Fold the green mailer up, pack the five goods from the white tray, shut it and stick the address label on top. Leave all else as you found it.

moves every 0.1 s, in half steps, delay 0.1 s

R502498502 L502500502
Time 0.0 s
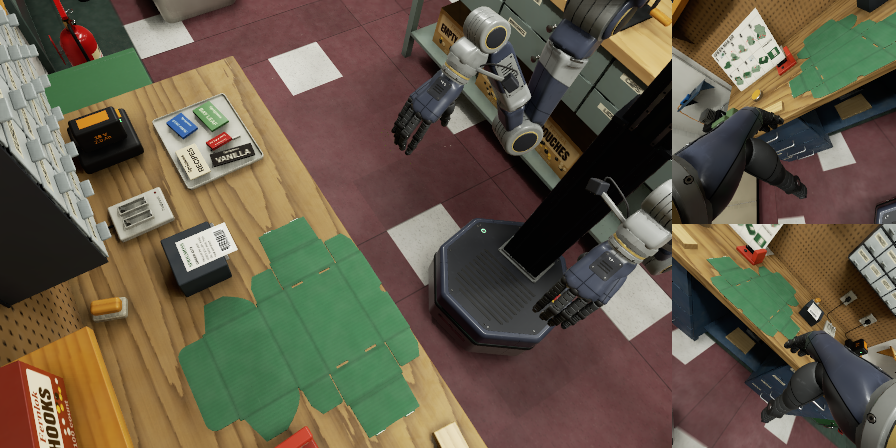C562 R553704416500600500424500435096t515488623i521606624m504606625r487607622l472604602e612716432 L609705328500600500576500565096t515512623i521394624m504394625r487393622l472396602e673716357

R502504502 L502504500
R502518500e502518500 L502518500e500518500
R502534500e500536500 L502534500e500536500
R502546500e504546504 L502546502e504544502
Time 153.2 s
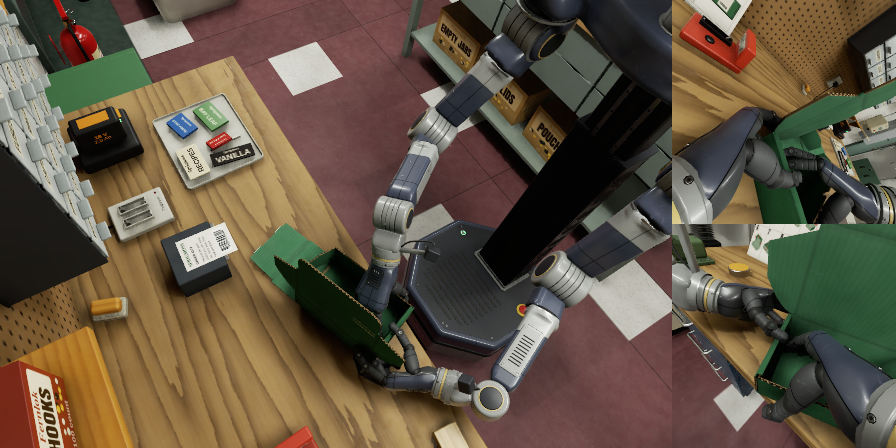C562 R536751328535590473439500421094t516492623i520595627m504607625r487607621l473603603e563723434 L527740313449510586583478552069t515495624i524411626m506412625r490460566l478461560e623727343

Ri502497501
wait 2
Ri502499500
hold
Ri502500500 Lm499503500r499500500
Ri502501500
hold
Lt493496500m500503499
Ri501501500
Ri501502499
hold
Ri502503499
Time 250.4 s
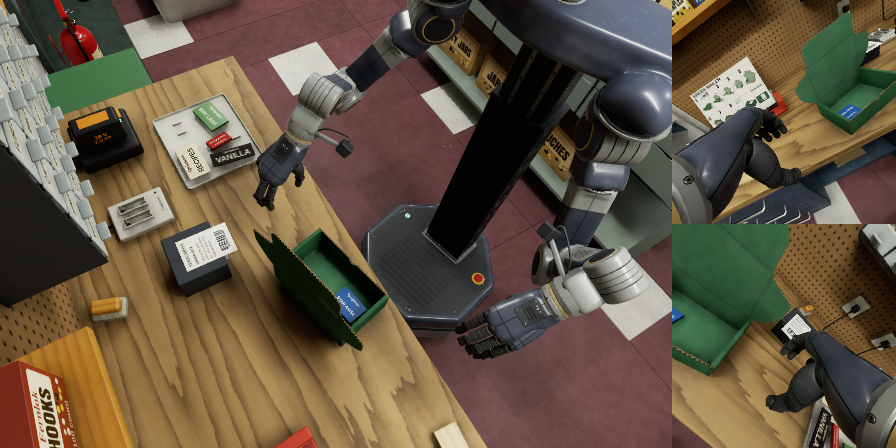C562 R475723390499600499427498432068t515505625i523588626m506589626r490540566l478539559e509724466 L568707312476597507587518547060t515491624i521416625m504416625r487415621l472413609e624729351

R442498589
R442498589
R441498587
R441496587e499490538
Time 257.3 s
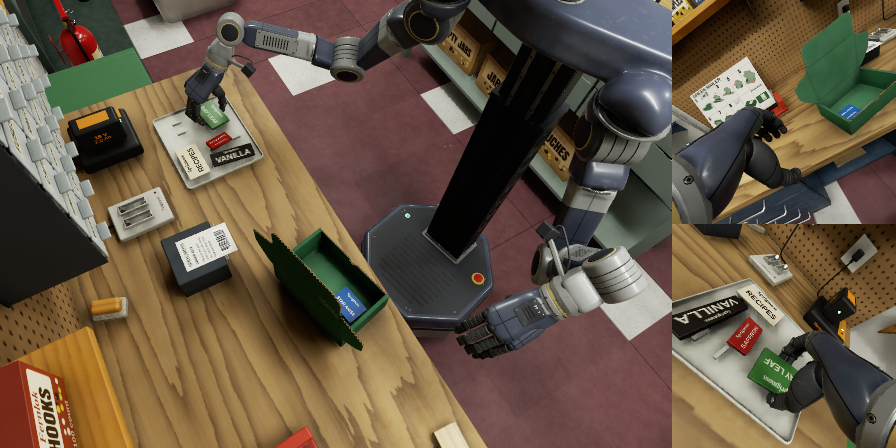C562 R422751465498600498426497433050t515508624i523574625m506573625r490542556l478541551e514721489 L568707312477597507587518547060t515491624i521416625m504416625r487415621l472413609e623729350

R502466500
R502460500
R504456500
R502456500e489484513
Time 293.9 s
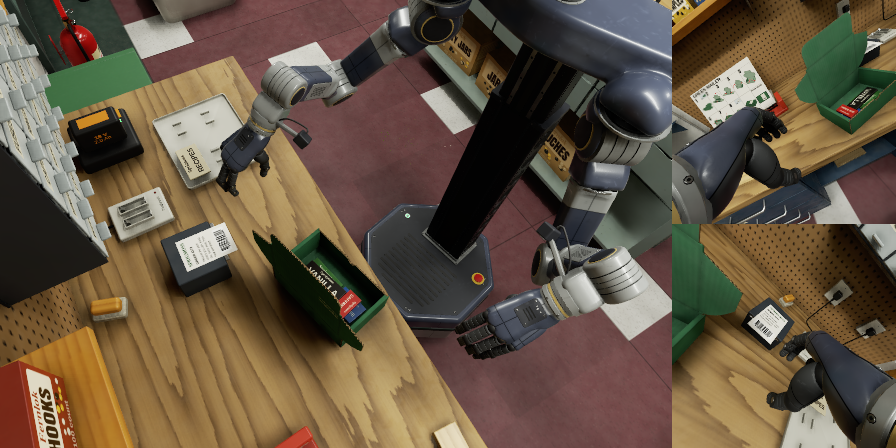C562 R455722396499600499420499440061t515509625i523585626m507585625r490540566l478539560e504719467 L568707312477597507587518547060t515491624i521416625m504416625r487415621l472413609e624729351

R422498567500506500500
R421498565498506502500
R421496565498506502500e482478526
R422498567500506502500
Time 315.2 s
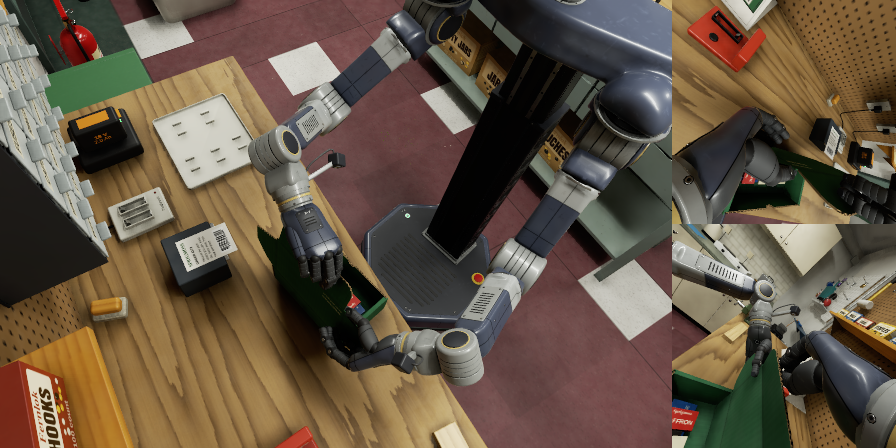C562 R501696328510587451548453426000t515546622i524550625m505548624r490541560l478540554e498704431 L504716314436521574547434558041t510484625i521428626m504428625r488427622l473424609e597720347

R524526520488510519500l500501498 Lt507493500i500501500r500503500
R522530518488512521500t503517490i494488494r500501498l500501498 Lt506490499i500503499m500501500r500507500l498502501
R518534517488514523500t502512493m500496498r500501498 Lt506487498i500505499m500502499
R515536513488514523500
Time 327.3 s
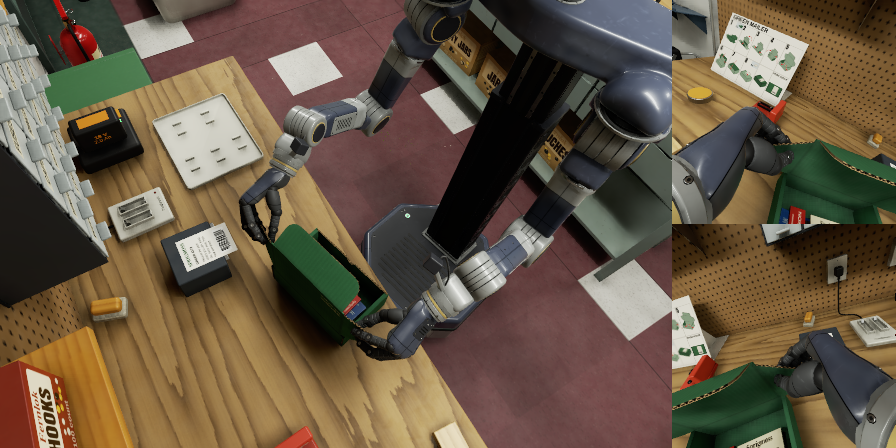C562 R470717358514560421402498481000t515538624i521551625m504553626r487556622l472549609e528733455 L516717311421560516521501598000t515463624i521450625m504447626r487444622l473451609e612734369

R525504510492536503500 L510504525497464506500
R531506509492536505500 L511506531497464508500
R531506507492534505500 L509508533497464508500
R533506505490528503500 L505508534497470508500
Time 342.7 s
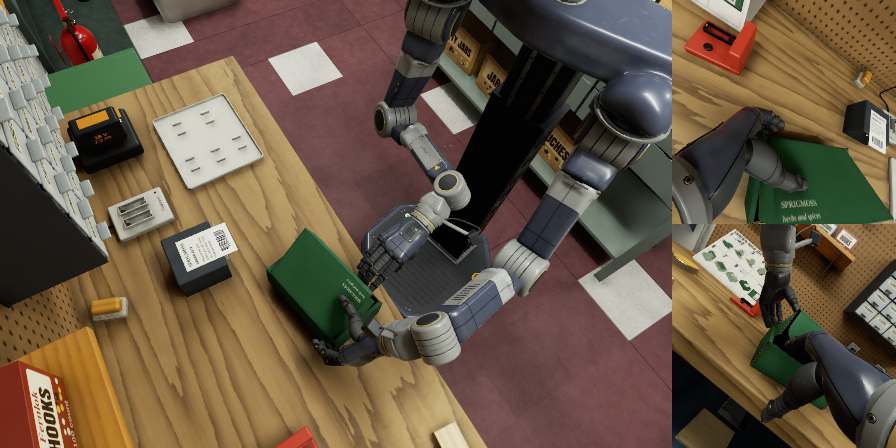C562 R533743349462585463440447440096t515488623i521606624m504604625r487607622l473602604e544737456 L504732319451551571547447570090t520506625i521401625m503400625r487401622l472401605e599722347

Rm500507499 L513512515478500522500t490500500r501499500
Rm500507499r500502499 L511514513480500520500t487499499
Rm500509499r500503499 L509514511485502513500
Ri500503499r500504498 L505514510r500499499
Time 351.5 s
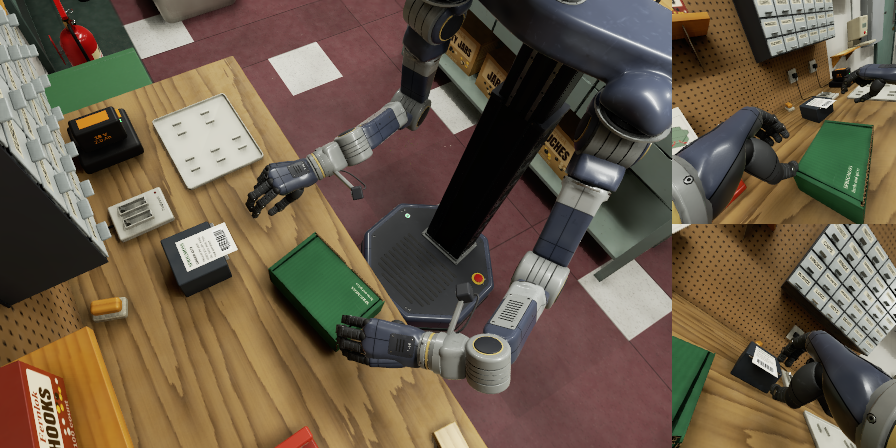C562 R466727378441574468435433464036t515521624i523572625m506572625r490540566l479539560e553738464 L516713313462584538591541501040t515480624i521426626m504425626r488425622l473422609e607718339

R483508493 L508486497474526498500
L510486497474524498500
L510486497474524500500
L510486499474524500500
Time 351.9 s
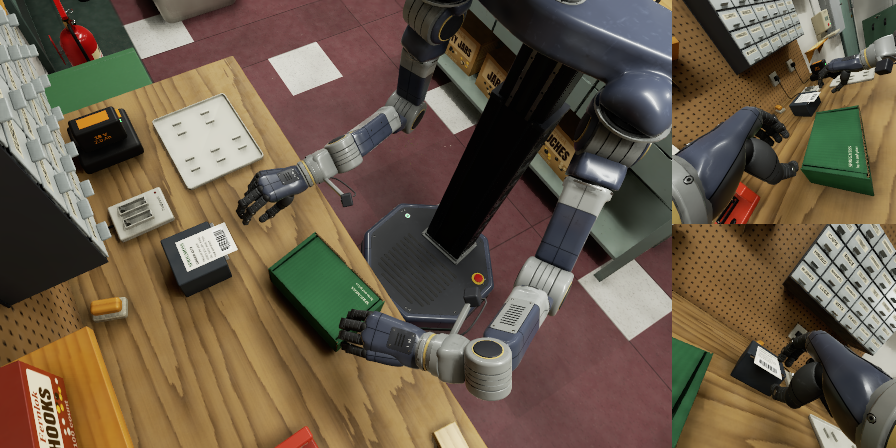C562 R462729376441574468435433464036t515521624i523572625m506572625r490540566l479539560e551738463 L518711311468590529590538478040t515480624i521426626m504425626r488425622l473423609e605712334

L508488499476522498500
L508490499482518500500
L504494500490510501500
hold
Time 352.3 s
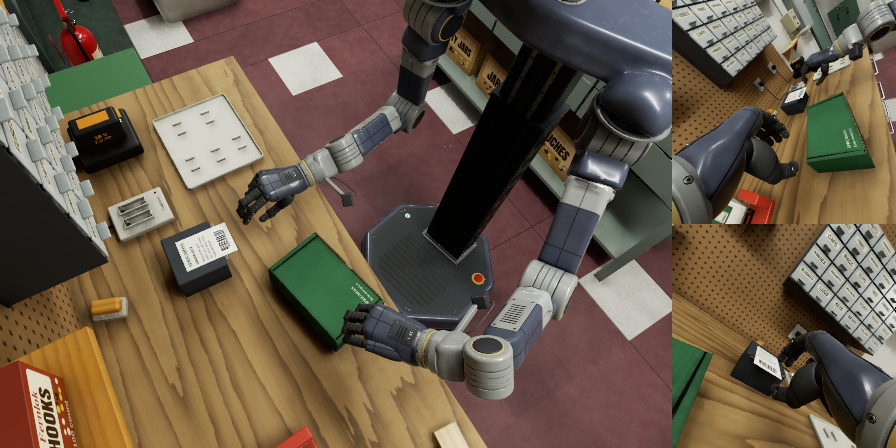C562 R462729376441574468435433464036t515521624i523572625m506572625r490540566l479539560e551738463 L520709310473595516584531455040t515480624i521426626m504425626r488425622l473423609e604707330

hold
R500500500
R488512495
R473524488
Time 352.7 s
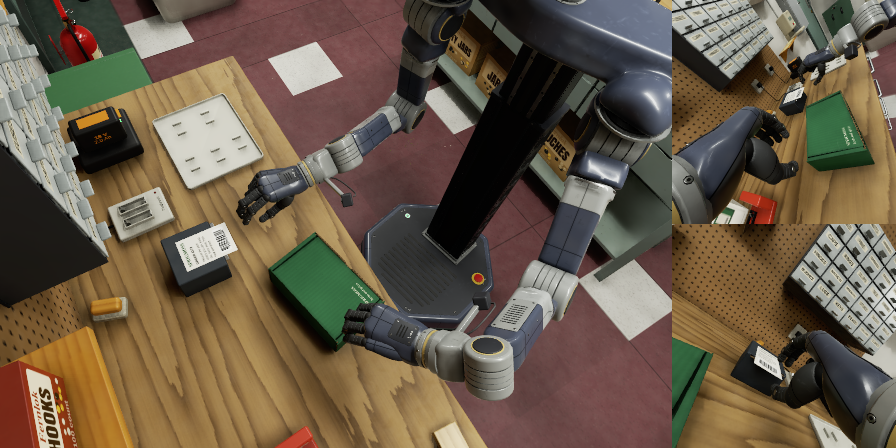C562 R461730375441574468435433464036t515521624i523572625m506572625r490540566l479539560e551738463 L520709310473595515583531453040t515480624i521426626m504425626r488425622l473423609e603707330

R467528485
R467526485
R469522487
R469514487
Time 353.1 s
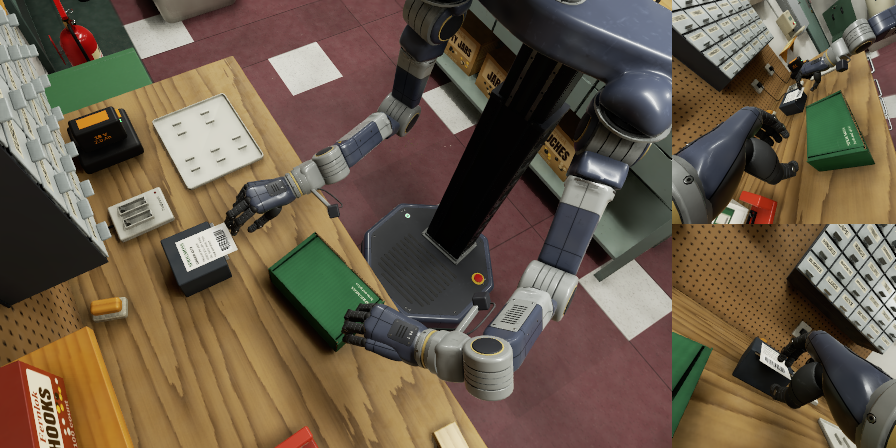C562 R454736372441574468435433464036t515521624i523572625m506572625r490540566l479539560e547737460 L520709310473595515583531454040t515480624i521426626m504425626r488425622l473423609e603707330

R471506485
R473502486
R473500486
R475498488
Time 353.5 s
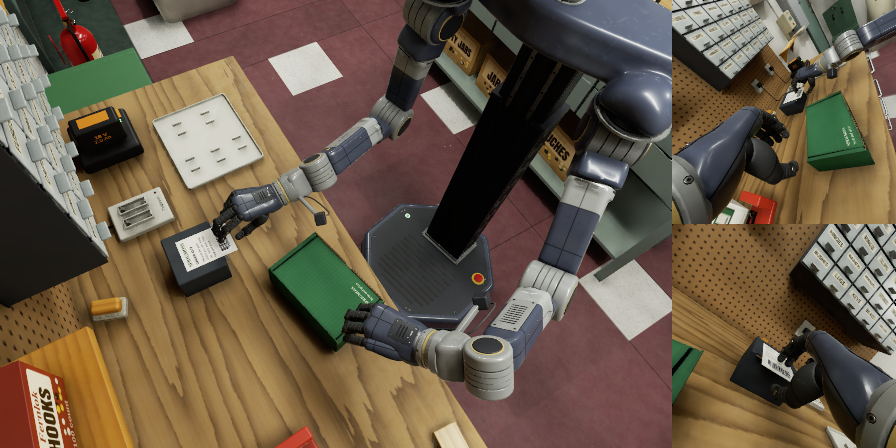C562 R448738368441574468435433464036t515521624i523572625m506572625r490540566l479539560e541736456 L520709310473595515583531454040t515480624i521426626m504425626r488425622l473423609e603707330

R485498493
hold
hold
hold
Rt500505500i500496500m500496500
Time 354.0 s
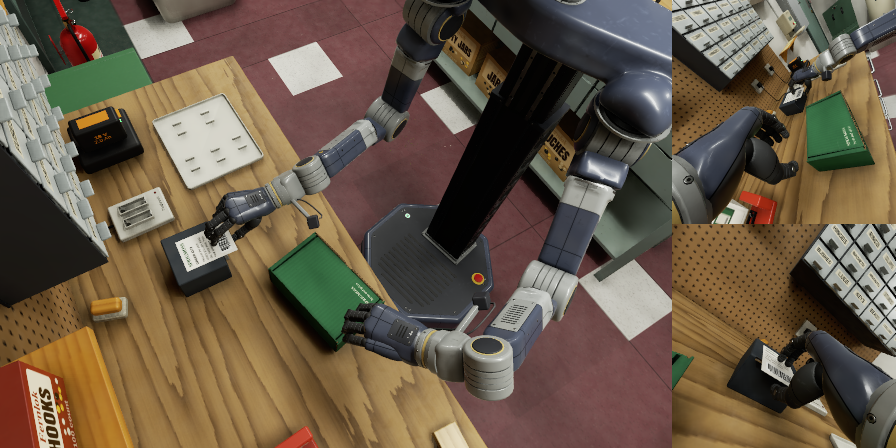C562 R445737367441574468435433464036t515521624i523572625m506572625r490540566l479539560e538736454 L520709310473595515583531454040t515480624i521426626m504425626r488425622l473423609e604707330

hold
Ri500496500m500496500
Rt500504500i500495500m500496500
Rm500496500
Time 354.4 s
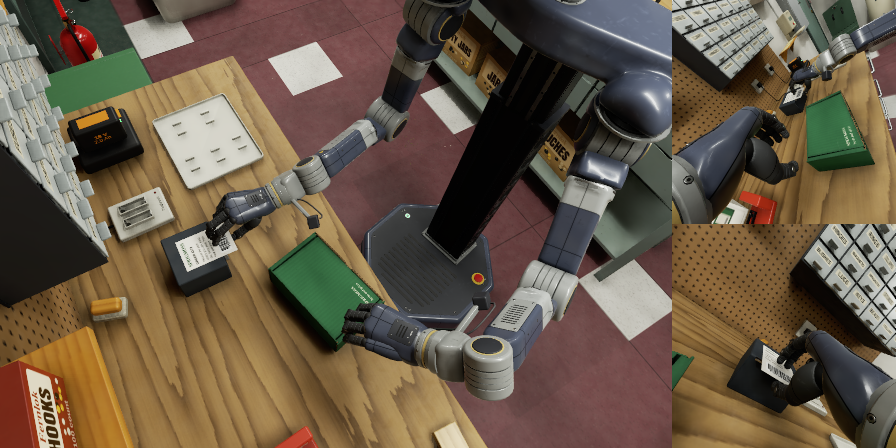C562 R445737367441574468435433464027t515526624i523568625m506568625r490540566l479539560e538736454 L520709310473595515583531454040t515480624i521426626m504425626r488425622l473423609e604707330

Rt500503500i500495500m500496500
Rt500503500i500495500m500496500
Rt500504500i500495500m500496500
Ri500495500m500496500
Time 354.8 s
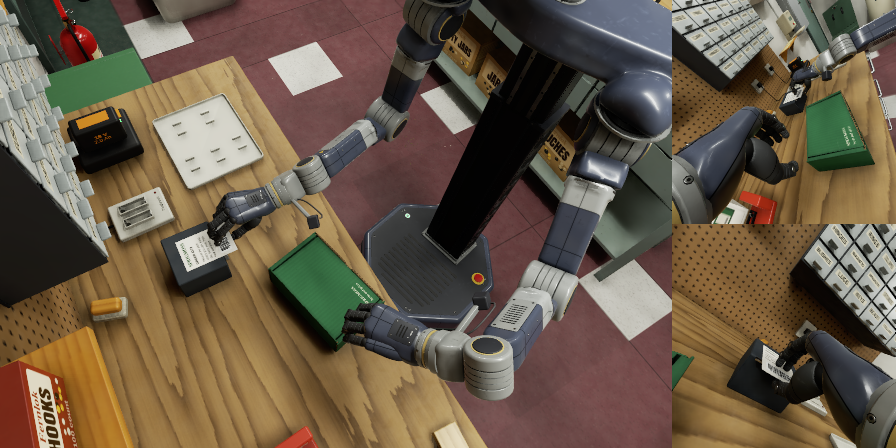C562 R445737367441574468435433464018t515530624i524562625m506563625r490540566l479539560e538736454 L520709310473595515583531454040t515480624i521426626m504425626r488425622l473423609e603707330

Rt500504500i500495500m500496500
Rt500504500i500495500m500496500
Rt500504500i500495500m500496500
Rt500504500i500500499m500496500
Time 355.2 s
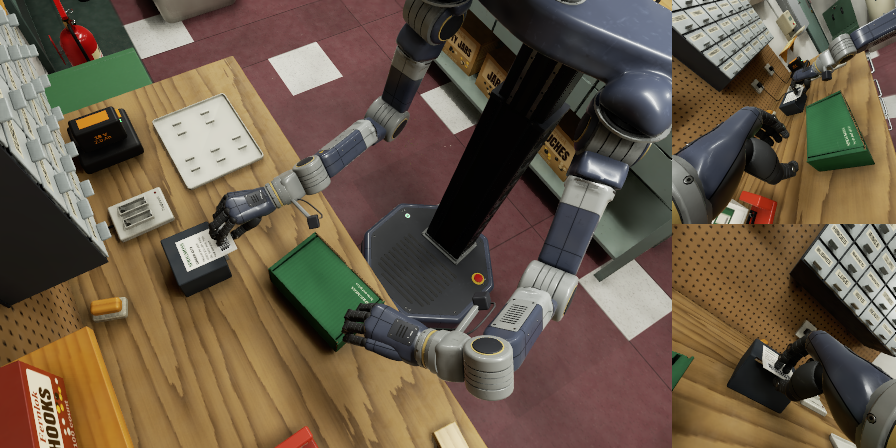C562 R445737367441574468435433464009t515533624i524557626m506558625r490540566l479539560e538736454 L520709310473595515583531454040t515480624i521426626m504425626r488425622l473423609e603707330

Rt500505500m501500500
Rt500502499i499496499m500499499 L500498502
Rt500506498i499494499m500497498r500500498l500500498
Rt501507498i499493499m499495498r500500497l501500497
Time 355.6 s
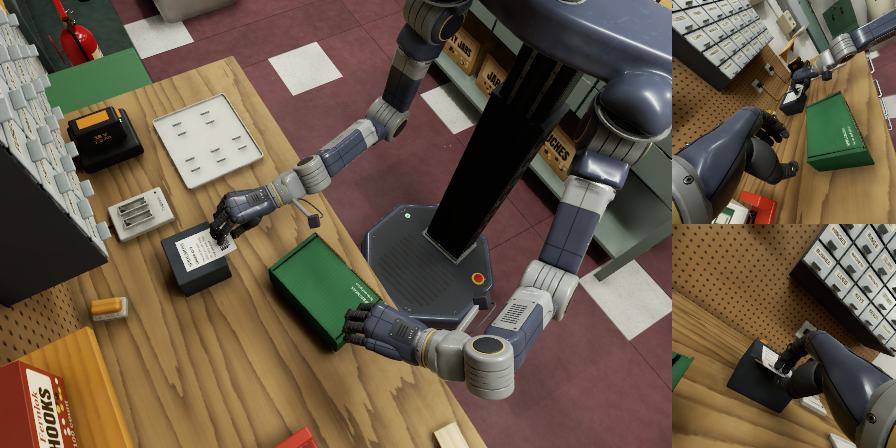C562 R445737367441574468435433465006t515536624i524557625m507558625r490540566l479539560e538736454 L520708310473595515583531454040t515480624i521426626m504425626r488425622l473423609e603707330

Rt501506498
Rt501504499m500497499r500500497l501501497
Ri499494498r500500497
Rt500503499m500497499l500500498
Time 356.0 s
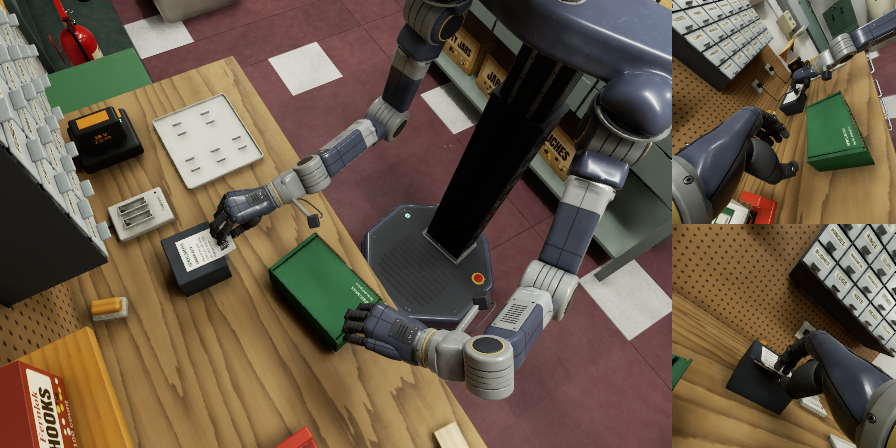C562 R445737367441574467435432465002t515539623i524555626m506556625r490540563l479540556e538736454 L520708310473595515583531454040t515480624i521426626m504425626r488425622l473423609e603707330

Ri499494498r500500497l500500498
R502500502l500500498
R502496502r500500497l500501498
R504492502r500501498l500501498
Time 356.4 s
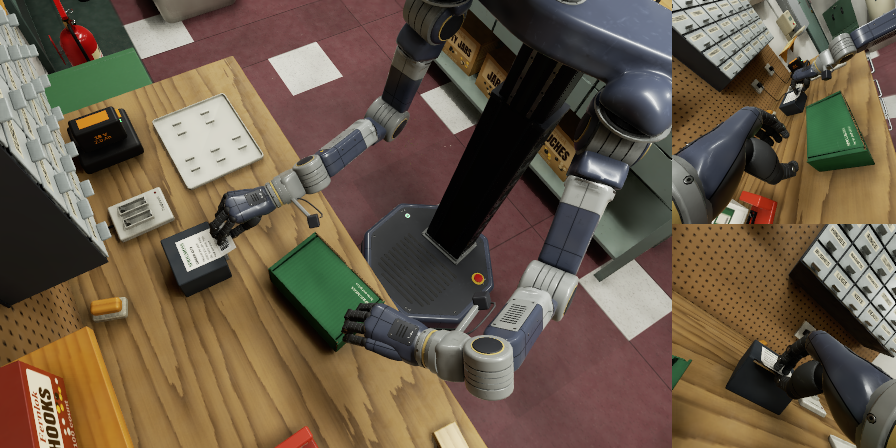C562 R445736367441574468435433465001t515539623i524555626m506555625r491540559l479540553e538736454 L520709310473595515583531454040t515480624i521426626m504425626r488425622l473423609e603707330

R506482503
R508464505t500504499i498493498r499501499
R509446507i499495498m500498499r499501499l500501499
R508436505
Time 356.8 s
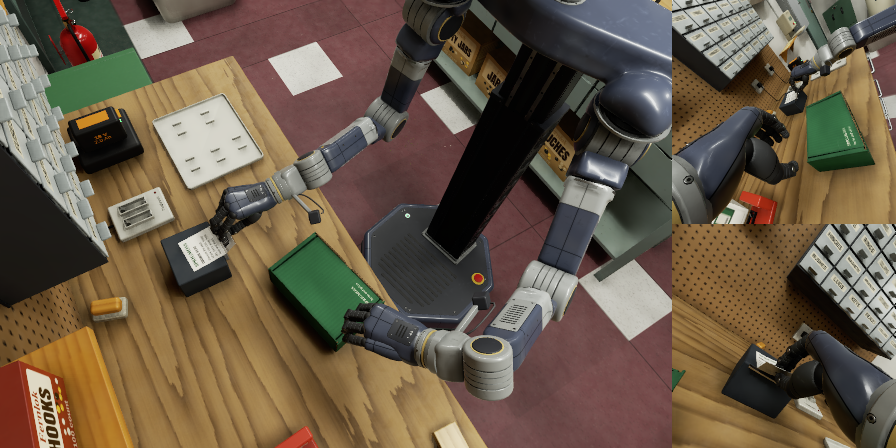C562 R446731367441574468435433464000t515540623i523551625m506554624r490541557l479541552e538736454 L520708310473595515583531454040t515480624i521426626m504425626r488425622l473423609e603707330

R511430507t501504499i500498499m500497499r500501499
R515424509r500501499
R515422509
R515428509i499497499r500501499
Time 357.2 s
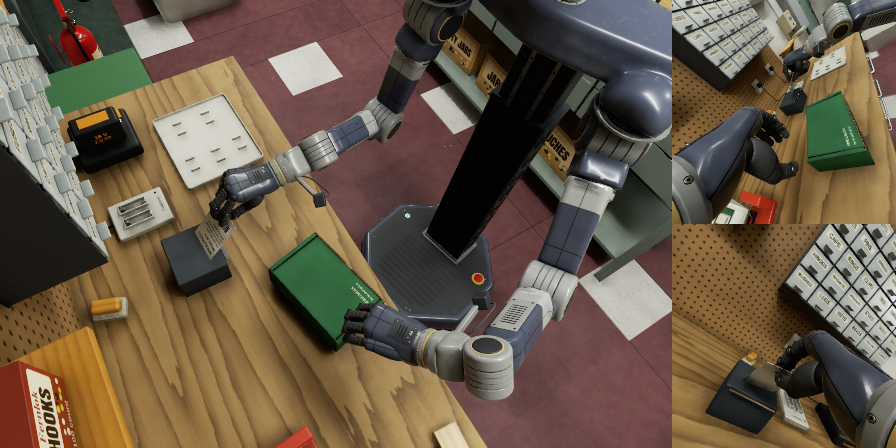C562 R448716368441574468435433464000t515540623i524551625m506553624r490542556l478542551e534734452 L520709310473595515583531454040t515480624i521426626m504425626r488425622l473422609e603707330

R511446507
R506474503
hold
hold
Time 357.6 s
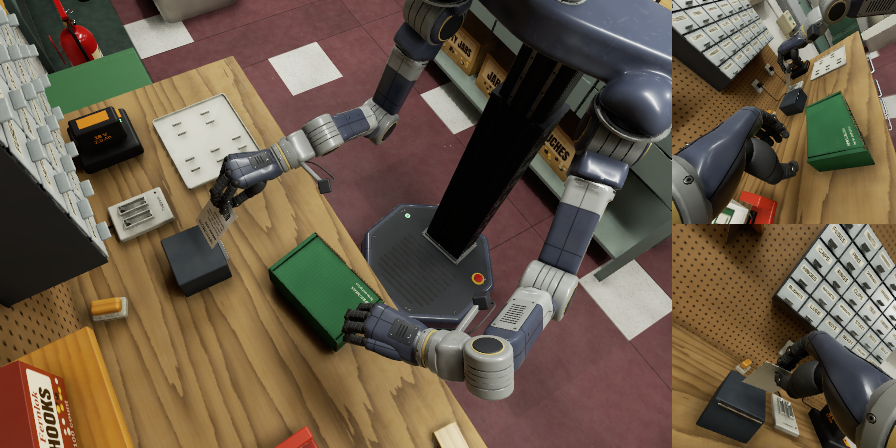C562 R450707369441574468435433464000t515540623i523551625m506553624r490543556l478542551e531733449 L520708310473595515583531454040t515480624i521426626m504425626r488425622l473423609e603707330

hold
R529498489498496500500
R558498475496494500500
R575498467494492501500
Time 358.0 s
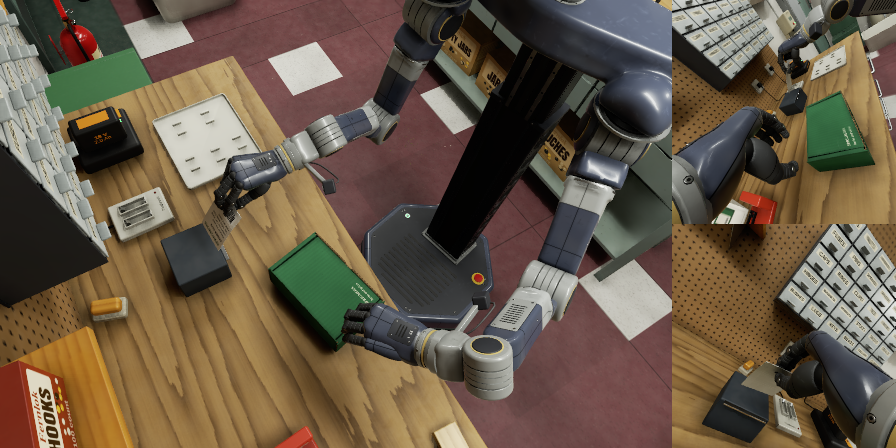C562 R452707368442574467435433464000t515540623i523551625m506553624r490543556l478542551e532733449 L520709310473595515583531454040t515480624i521426626m504425626r488425622l473423609e603707330

R579498463494492501500
R579500465494492501500e512504505
R575502465494492501500
R569506468494492501500
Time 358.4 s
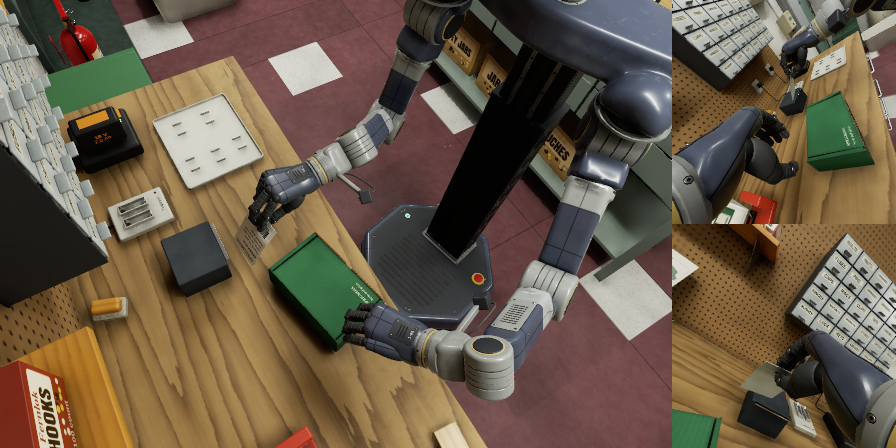C562 R471707359444572459438431463000t515540623i523551625m506553624r490543556l478542551e536735450 L520709310473595515583531454040t515480624i521426626m504425626r488425622l473423609e603707330

R568506470496492500500
R564508472496492500500
R560512473496492500500
R556514475496494500500
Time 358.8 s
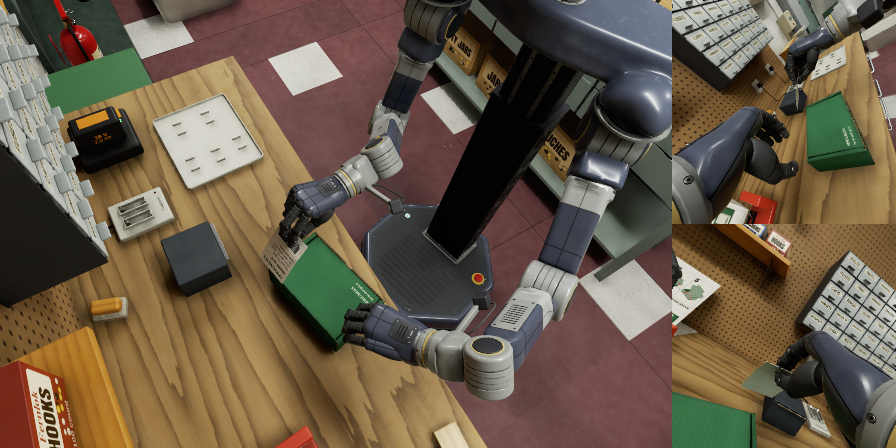C562 R485709352446570454440429462000t515540623i523551625m506553624r490543556l478542551e539735451 L520708310473595515583531454040t515480624i521426626m504425626r488425622l473423609e603707330

R554512477496494500500
R552512477496494500500
R548512480496494500500
R531508487
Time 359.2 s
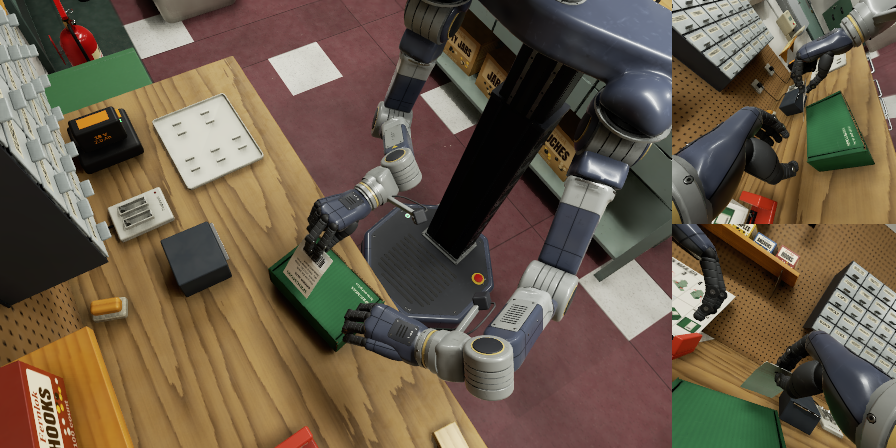C562 R497711346448569449442428461000t515540623i523551625m506553624r490543556l478542551e541736451 L520708310473595515583531454040t515480624i521426626m504425626r488425622l473423609e603707330

Ri499496499m499497498
hold
hold
hold
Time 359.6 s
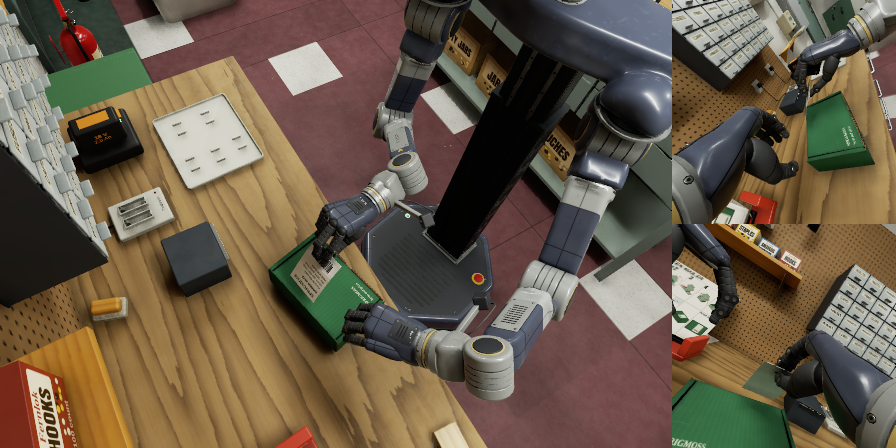C562 R500712345448568448443428461000t515539623i523551625m506553624r490543556l478542551e542736451 L520708310473595515583531454040t515480624i521426626m504425626r488425622l473423609e603707330

hold
R500498504
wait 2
R500498502
hold
R498500502498500500500 L498500504
R494514501496494496500 L489504513
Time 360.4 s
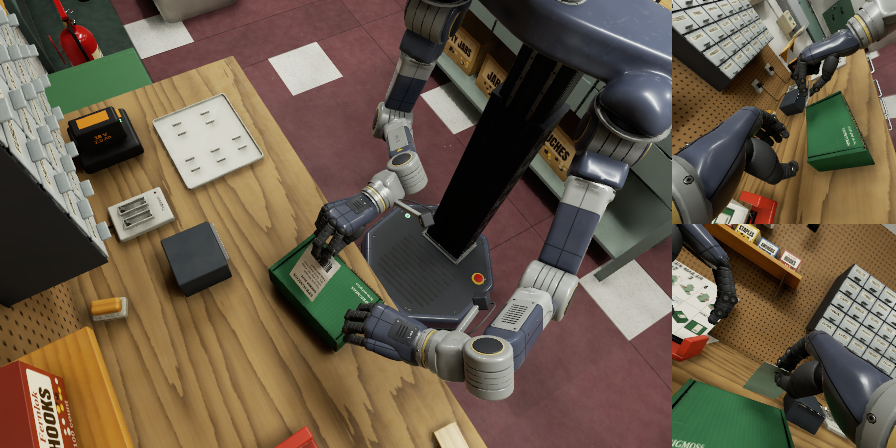C562 R499712345448568448443428461000t515539623i523551625m506553623r490543556l478542551e542736451 L520709310473595515583531454040t515480624i521426626m504425626r488425622l473423609e603707330

R490528501493490493500 L478510520
R492530501493492495500 L472514525
R498524502 L470514525
R502520504 L470514527
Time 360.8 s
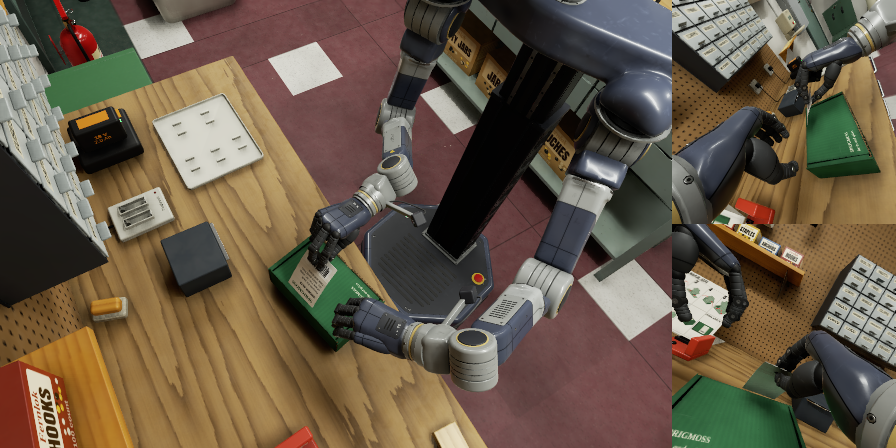C562 R498717345454568443442428461000t515539623i523551625m506553623r490543556l478542551e544737455 L515711313473595515583531454040t515480624i521426626m504425626r488425622l473423609e602708331

R505518506 L470516525
R511520511 L470516527
R520524518 L470514527
R522528520 L468514527
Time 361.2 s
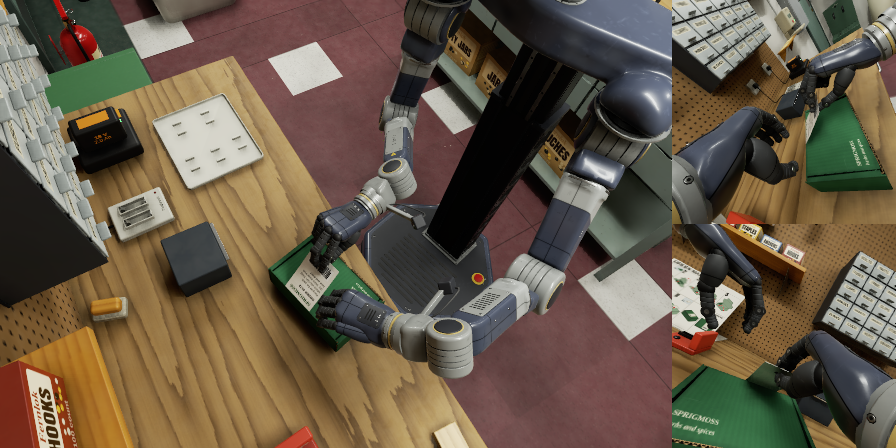C562 R499722346454568443442428461000t515539623i523551625m506553623r490543556l478542551e546737458 L508715319473595515583531454040t515480624i521426626m504425626r488425622l473422609e598709334

R520532520 L468514525500498500500
R518534517 L472516525
R513532513 L474514524e490498505
R511530509 L474512522
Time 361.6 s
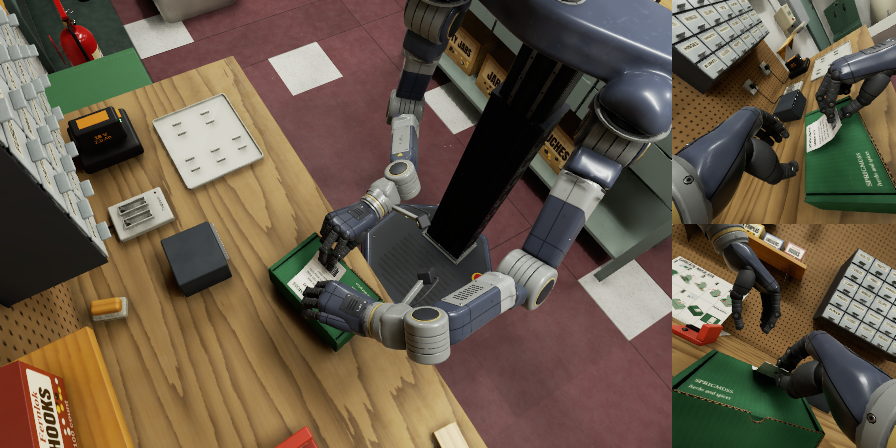C562 R503729350454568443442428461000t515539623i523551625m506553623r490543556l478542551e551738464 L501718324473595515584530454040t515480624i521426626m504425626r488425622l473423609e595710336

R507524507 L476510520
R505514506 L485506513
R502504504
hold
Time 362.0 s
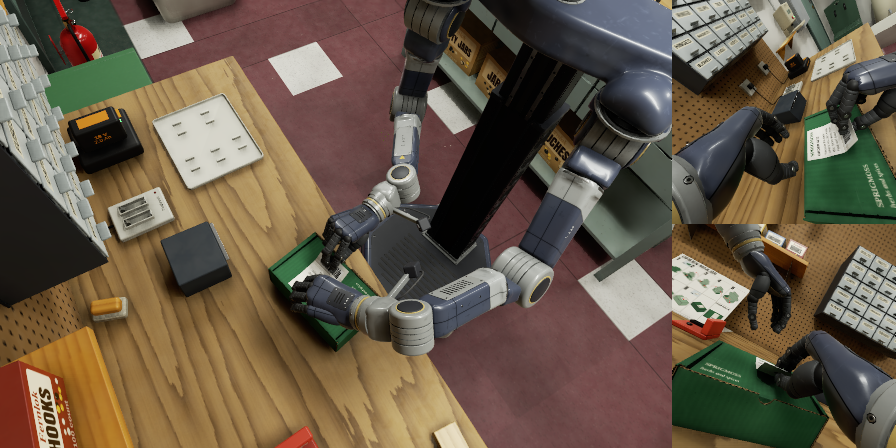C562 R504734351454568443442428461000t515539623i523551625m506553623r490543556l478542551e553737467 L497720327473595515584530454040t515480624i521426626m504425626r488425622l473423609e593709337

L502498502
L499502506
L482512522
L465526539
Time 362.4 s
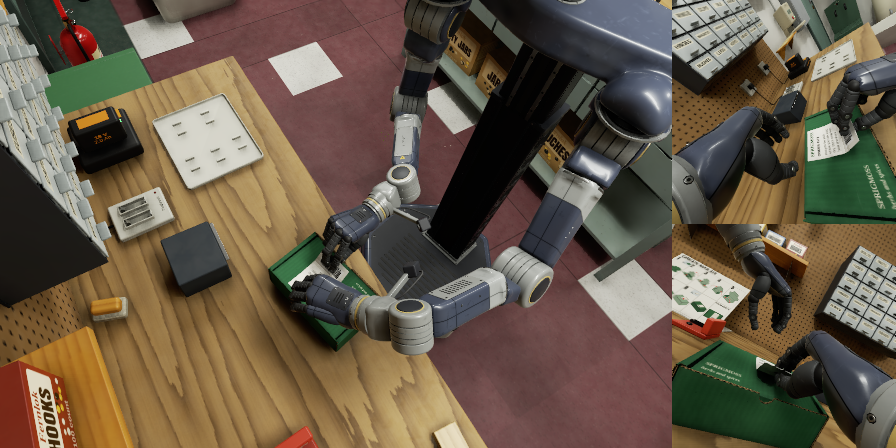C562 R504734351454568443442428461000t515539623i523551625m506553623r490543556l478542551e553737467 L497721327473595515584531454040t515480624i521426626m504425626r488425622l473423609e593709337

L454536550
L450540553
L461540542
L474540528
